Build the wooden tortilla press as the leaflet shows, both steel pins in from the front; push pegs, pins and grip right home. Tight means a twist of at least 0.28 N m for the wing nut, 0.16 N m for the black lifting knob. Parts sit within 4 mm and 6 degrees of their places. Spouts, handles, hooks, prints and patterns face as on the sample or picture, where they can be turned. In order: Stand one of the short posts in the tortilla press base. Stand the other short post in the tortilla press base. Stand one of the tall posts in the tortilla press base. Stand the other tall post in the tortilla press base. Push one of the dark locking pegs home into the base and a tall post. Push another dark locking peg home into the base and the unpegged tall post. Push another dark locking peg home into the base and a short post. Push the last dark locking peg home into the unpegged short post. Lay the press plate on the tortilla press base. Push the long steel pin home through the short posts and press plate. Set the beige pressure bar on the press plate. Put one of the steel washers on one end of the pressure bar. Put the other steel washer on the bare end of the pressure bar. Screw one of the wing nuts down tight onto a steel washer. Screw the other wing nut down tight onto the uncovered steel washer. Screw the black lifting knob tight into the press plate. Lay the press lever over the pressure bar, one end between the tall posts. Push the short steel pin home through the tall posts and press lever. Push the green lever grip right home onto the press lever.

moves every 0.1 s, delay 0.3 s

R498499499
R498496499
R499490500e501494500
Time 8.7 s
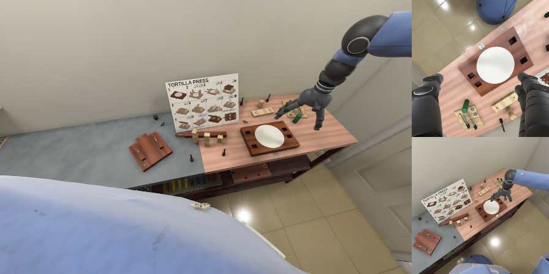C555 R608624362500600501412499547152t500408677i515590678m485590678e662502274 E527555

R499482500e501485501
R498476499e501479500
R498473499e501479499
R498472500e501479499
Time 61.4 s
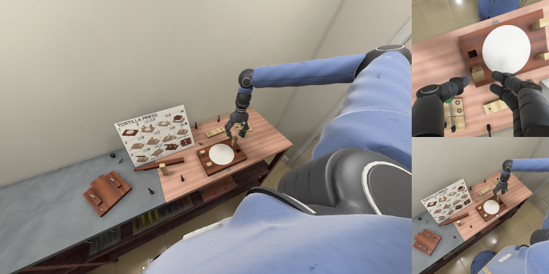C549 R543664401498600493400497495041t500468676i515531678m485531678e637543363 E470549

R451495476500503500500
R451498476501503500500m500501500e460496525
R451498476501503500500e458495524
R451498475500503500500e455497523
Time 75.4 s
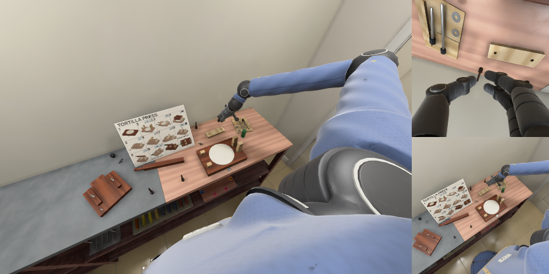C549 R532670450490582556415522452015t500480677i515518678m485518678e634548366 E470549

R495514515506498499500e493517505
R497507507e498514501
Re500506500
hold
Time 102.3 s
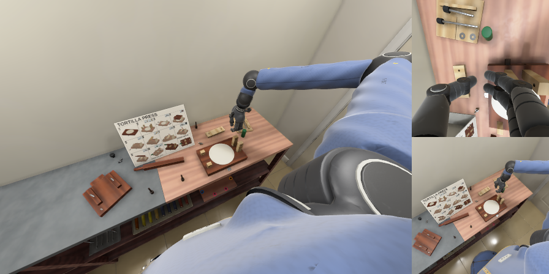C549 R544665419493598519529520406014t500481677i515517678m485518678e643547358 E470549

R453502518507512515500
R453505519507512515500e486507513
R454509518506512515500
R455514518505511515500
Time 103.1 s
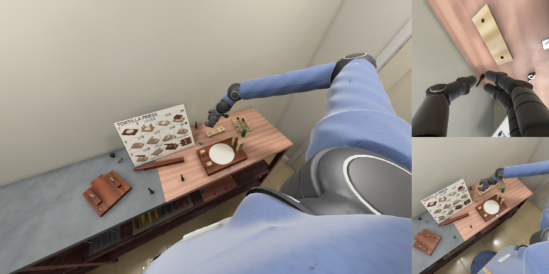C549 R500670439466582545477540411016t500480677i515518678m485518678e628552372 E470549

R477518509503505509500
R485514507502502506500
R493506503
hold
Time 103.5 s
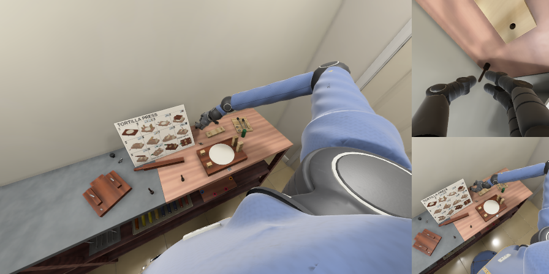C549 R485680446458573553460538417016t500480677i515518678m485518678e617561378 E470549

hold
hold
R497504503501501500500
R494509508
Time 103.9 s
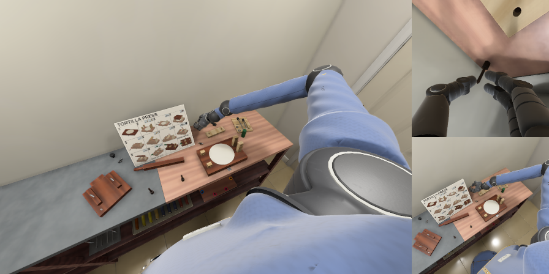C549 R482683448456571555457537417016t500480677i515518678m485518678e615565379 E470549

R493510508
R495508507
R497503503
hold
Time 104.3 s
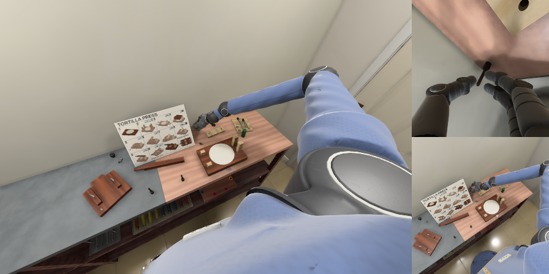C549 R480686450456571556457538418016t500480677i515518678m485518678e612566380 E470549

hold
Rt500505500i500495500m500496500
hold
R499499499t500505500i500495500m500496500
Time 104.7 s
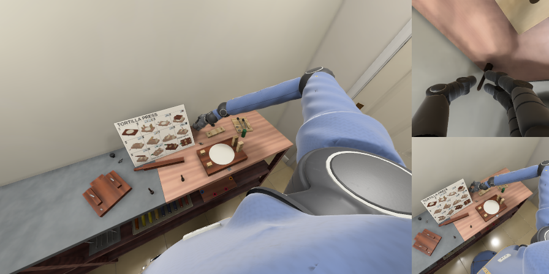C549 R480688452456571556457538418016t500480677i515518678m485518678e610568381 E470549

Rt500505500i500495500m500495500
Rt500505500i500495500
Rt500505500i500494500m500495500
Rt500501500m500498500
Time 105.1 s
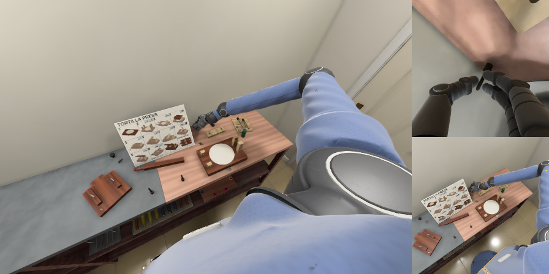C549 R480688452456571556457538418006t500485677i515513678m485514678e610568381 E470549

Rt500502499i500499499m500498499
Rt500505497i500498498m500496498
Rt500508496i500497497m500494497
Ri500497498
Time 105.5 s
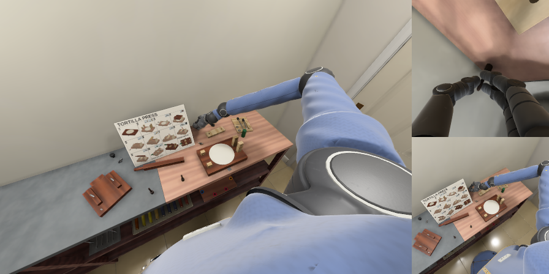C549 R480688452456571556457538418000t500489677i515507678m485512679e610568381 E470549

Ri500497499m500493497
hold
hold
R501487496500500499500
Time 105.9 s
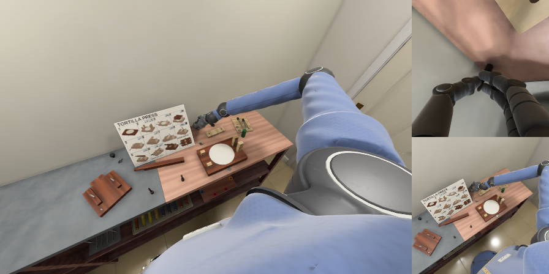C549 R480688452456571556457538418000t500491676i515505676m485512678e610568381 E470549

R503477492500499496500e504485500
R509477480499496487500
R516483467498492477500
R521486459497489471500
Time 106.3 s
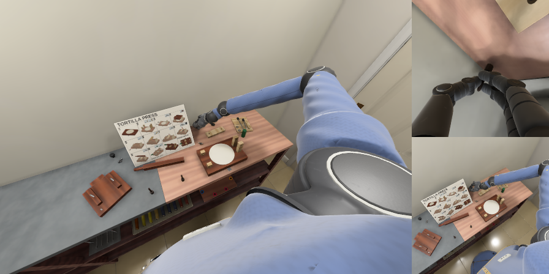C549 R480686451457571556457538418000t500491676i515505676m485512678e611567381 E470549

R523489457495488469500e469473517
R523491456493488468500e456473521
R523493456492488468500e449478522
R524495455491487468500
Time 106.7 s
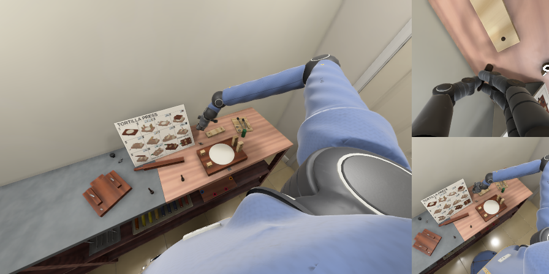C549 R488678436476584548484546413000t500491676i515505676m485512678e609557383 E470549

R524498455489487469500e439482520
R523501456488487470500e433476518
R522501458487487471500e431480515
R522503459486488472500e433493511
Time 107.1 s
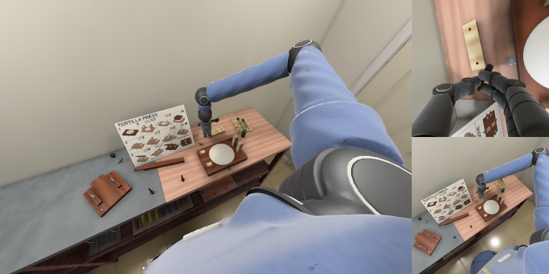C549 R499677416507593536521534408000t500491676i515505676m485512678e591548392 E470549

R521507459485489474500e430493508
R520509463485490477500e430492504
R517509468486491480500e438495502
R514510473489494484500e447503499
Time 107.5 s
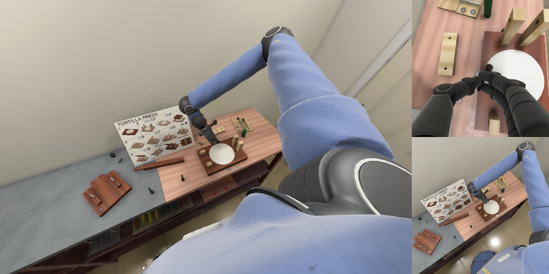C549 R510678398539590522547502412000t500491676i515505676m485512678e564538398 E470549

R510508481492496489500t500505498m500492497e458498498
R506509488494498493500e467499497
R503509493497499496500e478503498
R501508495e488505499
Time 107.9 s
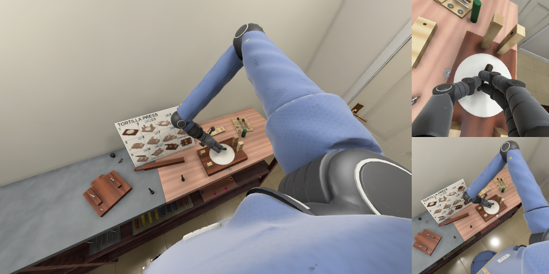C549 R517683385559580513554473420000t500491676i515505676m485512678e538536399 E470549

R500502498
hold
hold
Rt500504498m500493497
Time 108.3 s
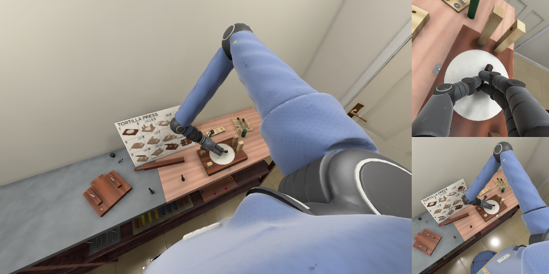C549 R519687383562577511554467422000t500491676i515505676m485512678e527536398 E470549

Rt500502499i500499500m500497499
Rt500499500i500501500m500501500
Rt500498500i500502500m500502500
Rt500497500i500504500m500503500
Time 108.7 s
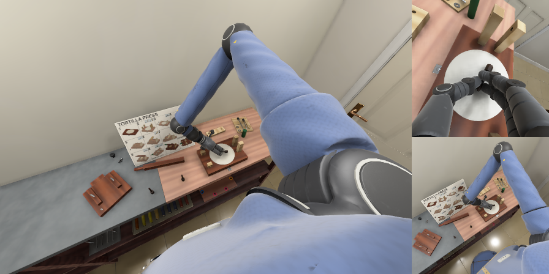C549 R519687383562577511554467422000t500490676i515505676m485511678e527536399 E470549

Rt500496500i500505500m500504500
Rt500495500i500508501m500505500
Rt500495500i500508501m500502500
Ri500506501
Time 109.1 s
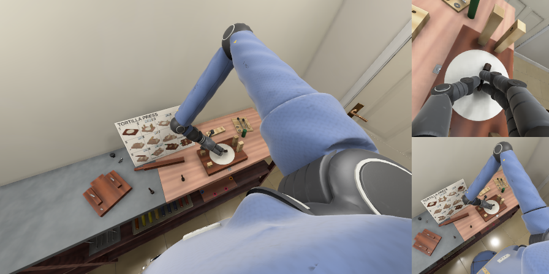C549 R519687383562577511554467422000t500488676i515506676m485514678e527536398 E470549

Rt500497501i500504501
Rt500495501i500504501m500502500
R498496498t500492501i500505501m500504500
R496491498t500491501
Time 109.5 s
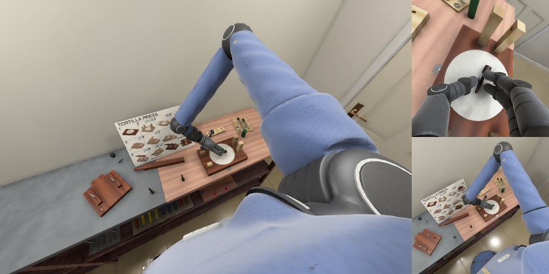C549 R519687383562577511554467422010t500483676i515515677m485517678e527536399 E470549

R495489498t500495501i500503500e497490499
R496489498t500500501e491488497
R497492498t500502500e494491498
hold
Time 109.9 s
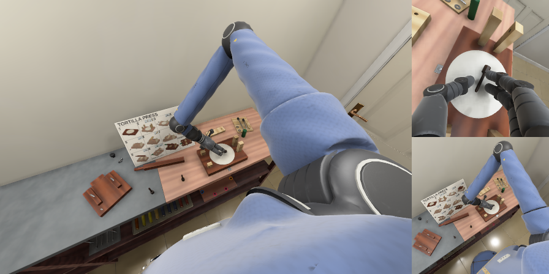C549 R517685382562578511554467422022t500475677i515520678m485520678e527535398 E470549

hold
hold
hold
R507496499499501507500i500501500m500501500
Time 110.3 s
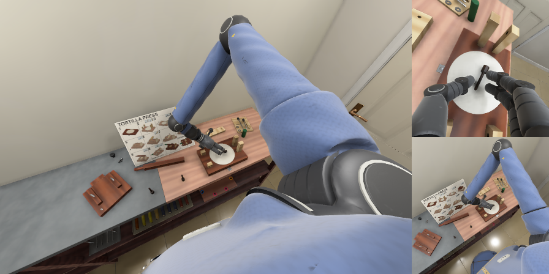C549 R517683382562577511554467422022t500477677i515521678m485521678e524531398 E470549

R514494500498502515500
R518494500498503517500e574477500
R517495500499503516500e569480496
R513494500499503516500e575488492
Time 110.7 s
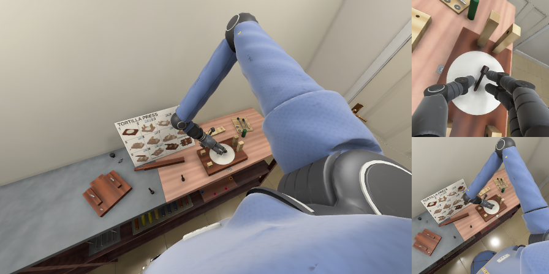C549 R519682382557582509555470422022t500477677i515522678m485521678e531529398 E470549

R512495500498503516500e582494488
R513495500498503515500
R513495500498503514500
R512496500498503514500
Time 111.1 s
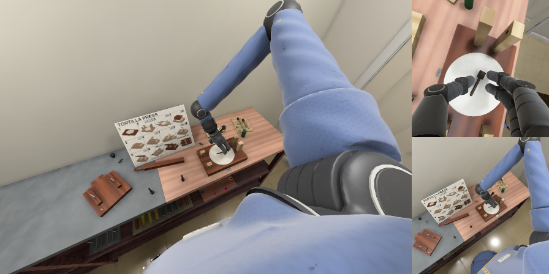C549 R524681383535594506558483420023t500477677i515522678m485522678e561521396 E470549

R512496500498503514500
R511499499498502513500e572524470
R509502499498502511500e568534469
R507503500499502507500
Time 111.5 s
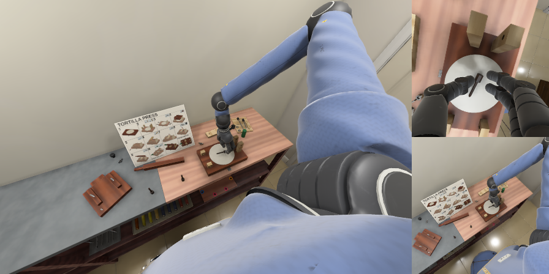C549 R530680384514599502557493418023t500477677i515522678m485522678e594522387 E470549

hold
R498498499500500501500
hold
hold
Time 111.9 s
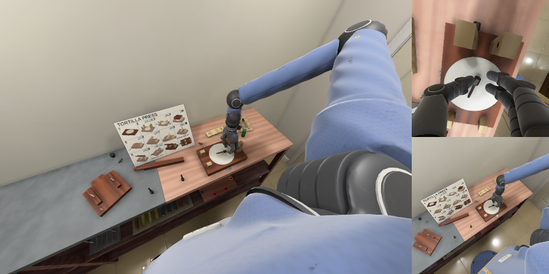C549 R533680385501600500555499416023t500477677i515522678m485522678e619532376 E470549

R499502499501498500500
R497508500501496500500e500510502
R496511501500496500500e501514502
R497511500500497500500e501516501
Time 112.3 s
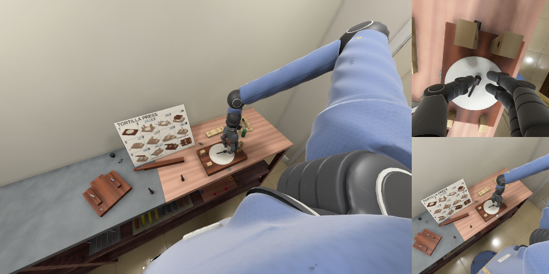C549 R533680384500600499555499417023t500477677i515522678m485522678e621532375 E470549

R497511500e501514501
R499510499e504514499
R500506498
R500502498t500502500i500498500m500498500
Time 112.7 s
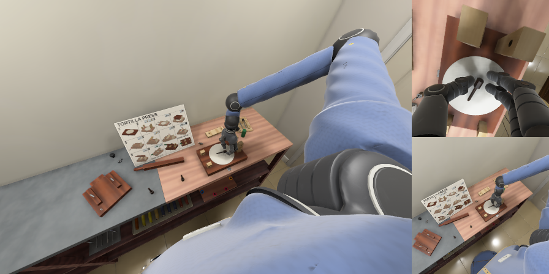C549 R531686385500600500560500420023t500477677i515522678m485522678e619537377 E470549

Rt500504500i500495500m500495500
hold
Rt500505500i500495500m500495500
Rt500505500i500495500m500495500
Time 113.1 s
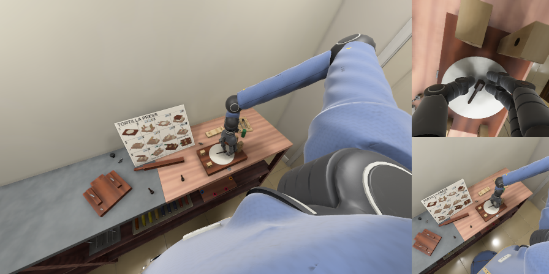C549 R531688386500600501560501420021t500478676i515521678m485521678e620540377 E470549

R501502496t500505500i500495500m500495500
Rt500501500i500495500m500499500
Ri500495500
Ri500495500
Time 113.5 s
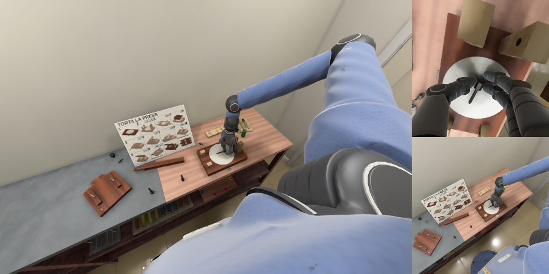C549 R531688386500600501559501420012t500481677i515515678m485516678e620540377 E470549

Rt500502499i500499499m500498499
Rt500509497i500496498m500493498
Rt500515494i500492496m500489496
Rt500518493i500489495m500486495
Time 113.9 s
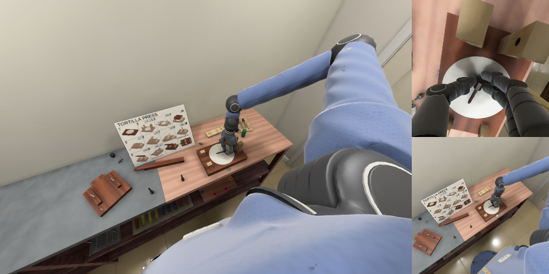C549 R531688386500600501559501420010t500480677i515509678m485515678e620540377 E470549

Ri500492496
R500501497500499500500t500515494i500496498
Rt500514494m500486495
hold
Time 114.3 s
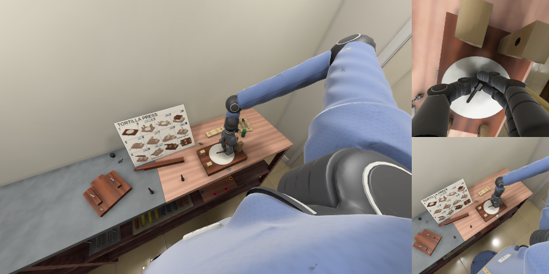C549 R531688386500600500560500420002t500484676i515502674m485515678e620540377 E470549

Rt500515494m500484494
R500493497t500523488i500492496m500478490e507502496
R500481497t500526487i500490495m500476489e514506491
R500467498i500490495m500472487e521508486
R500456499500499500500e524511483
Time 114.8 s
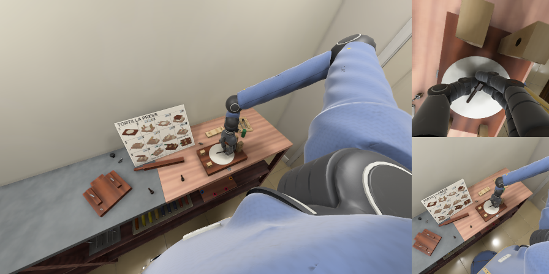C549 R531688386499600500560501420000t500484676i515499673m485515678e620540377 E470549

R509452502500498500500m500470486e529505478
R522456506499497501500
R534468510499495502500
R545482513499493502500
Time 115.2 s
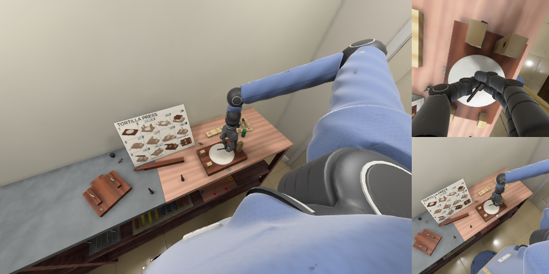C549 R531678385499600500560501420000t500487674i515497672m485517679e628543371 E470549

R550492515499493502500
R550497515499494502500
R549501515499493502500
R549505515499493502500
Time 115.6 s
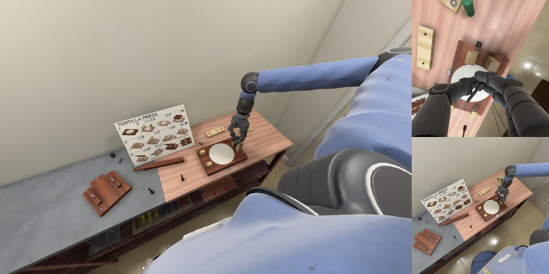C549 R546661390496600499567502425000t500487674i515497672m485517679e646545355 E470549

R543516513500494502500
R536529510500495502500
R522540506500496501500t500522489m500470485
R509547502
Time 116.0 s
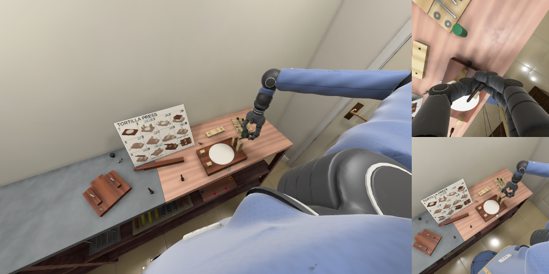C549 R568662397492600497574503433000t500487674i515497672m485517679e659551338 E470549

R501546499501499500500
R497539497
R495530495
R493522495
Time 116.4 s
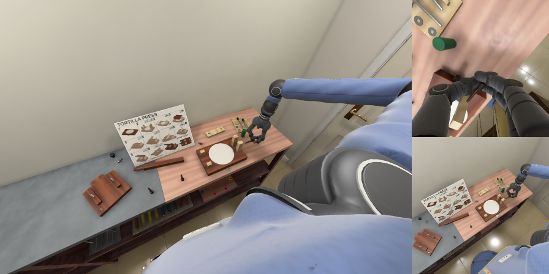C549 R579679401490599495578504437000t500487675i515497672m485517679e660553336 E470549

R494512496
R497504497
hold
Rm500469485
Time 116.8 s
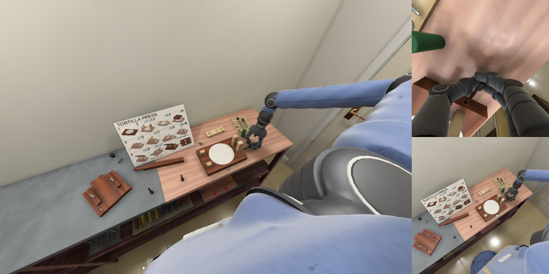C549 R578694400490599495578505438000t500487675i515497672m485517679e656554342 E470549

hold
R498497499500499501500
R497497499501498501500
R497497499501498501500
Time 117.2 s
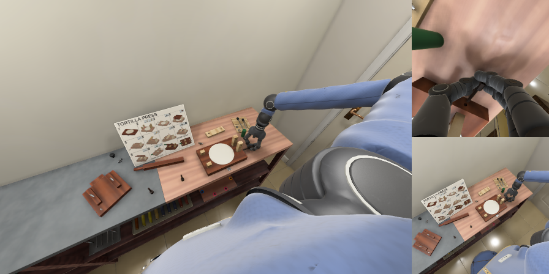C549 R577696399490599496578505438000t500487675i515497672m485517679e656554342 E470549

R496497499500498501500
R496497498
R496498498t500521490m500468484
R496498497
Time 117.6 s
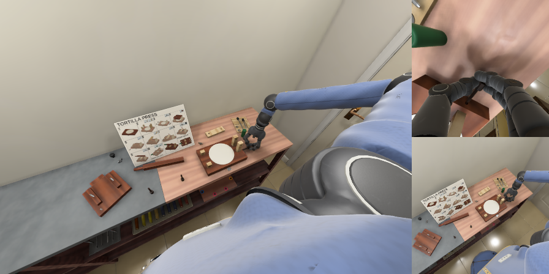C549 R576695400489599496580507440000t500487675i515497672m485517679e656554342 E470549

R496498497
R497498497
R496499497
R494499496
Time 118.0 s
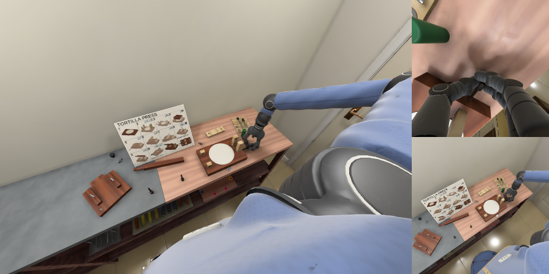C549 R574695399489599496580507440000t500487675i515497672m485516679e656554342 E470549

R500498499
hold
hold
R499498498
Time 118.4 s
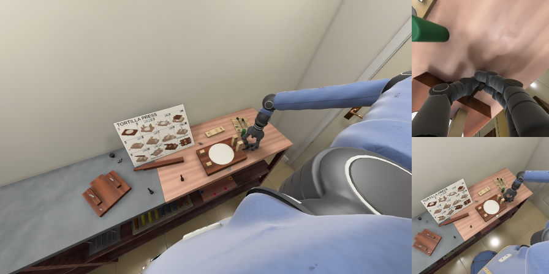C549 R574695399489599496580507440000t500487675i515497672m485517679e655554343 E470549

Rm500467483
hold
hold
R495499497
R492499495
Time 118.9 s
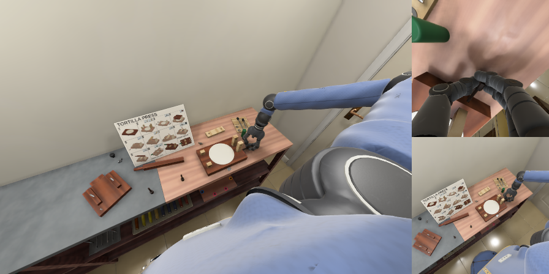C549 R574695399489599496580507440000t500487675i515496672m485516679e656554342 E470549

R489498494
R487498493
R485498493t500525487m500472488
R488498493
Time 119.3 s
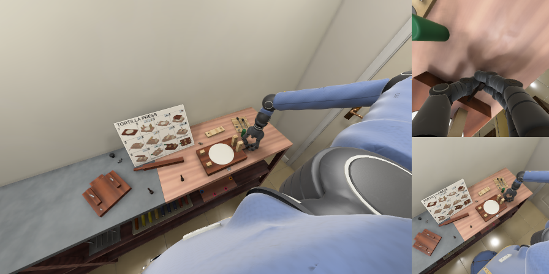C549 R573695398489599496580506440000t500487675i515497672m485517679e655554343 E470549

R490498494
hold
hold
Ri500489495m500467485
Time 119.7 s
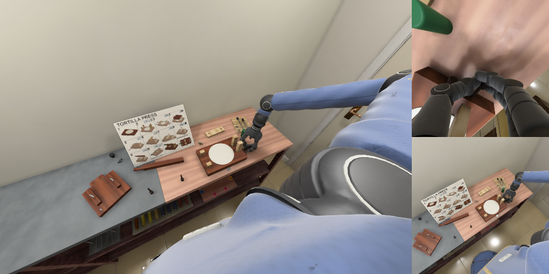C549 R570695397489599496580506440000t500490674i515497672m485520680e654554344 E470549

R497499498
R498499498
R500498498t500518491i500492496m500475490
R500498498500499500500t500506497i500497498m500491497
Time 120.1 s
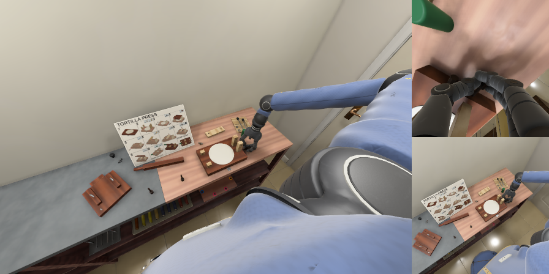C549 R569695397489599496580506440000t500490674i515497672m485520681e654554345 E470549

Rt500499500i500501500m500501500
Rt500498500i500502500m500502500
Rt500497500i500504501m500503500
Rt500497500i500505501m500503500
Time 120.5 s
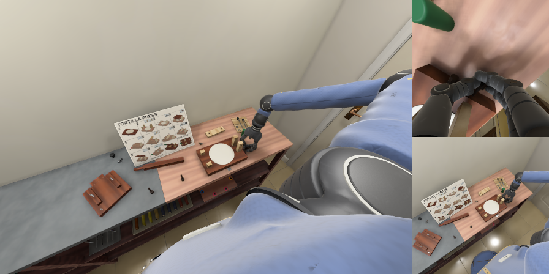C549 R569695397489599496581507441000t500489674i515497672m485520681e654554345 E470549

Rt500493501i500518504m500504498
Rt500492501i500520505m500501497
Rt500493502i500522506m500498498
Rt500496501i500518504m500496498
R501498500i500507502m500497500
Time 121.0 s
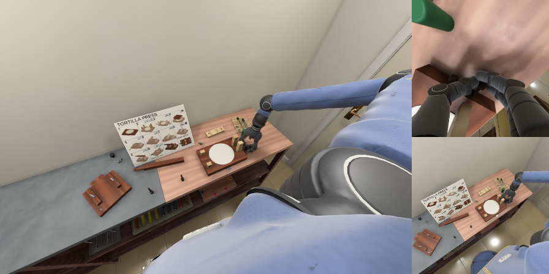C549 R569695397489599496581507441007t500484675i515502673m485525681e654554345 E470549

R510498504i500500501m500497499
R517498508501503500500i500497500m500497500
R514499509500513497500m500499500
R507500509500523494500
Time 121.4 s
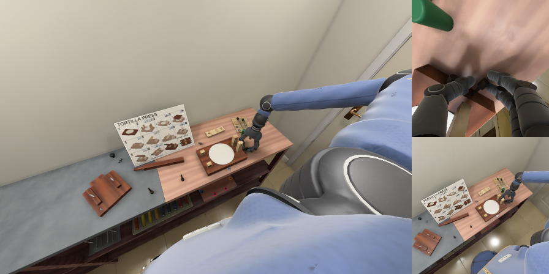C549 R570695397489599496581506441024t500478676i515525678m485523678e654554345 E470549

R501500509501526493500
R500499507501525493500
R500498504501520495500
R500498502501513497500
